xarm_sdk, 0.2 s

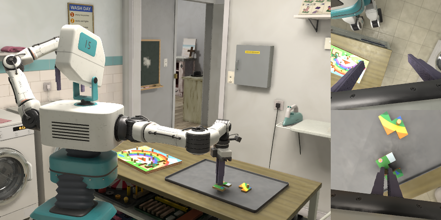R 213 -581 51, 0 0 -100, -88 -47 0, 9. L 356 236 406, 0 0 -100, 0 100 0, 128. Base. Camera -1274 -708 697, 95 25 -21, 26 -97 2
right.set_servo_cartesian([212.9, -581.1, 50.7, -179.9, -0.1, -61.9])
right.set_gripper_position(62)
left.set_servo_cartesian([356.1, 235.6, 405.6, 180.0, 0.0, -180.0])
left.set_gripper_position(850)
base.move(0.0, 0.0, 0.0)

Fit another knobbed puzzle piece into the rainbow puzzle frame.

right.set_servo_cartesian([223.7, -550.5, 78.7, -179.9, -0.1, -55.9])
right.set_gripper_position(2)
left.set_servo_cartesian([356.0, 235.8, 405.6, 180.0, 0.0, -180.0])
base.move(0.1, 0.0, 0.0)
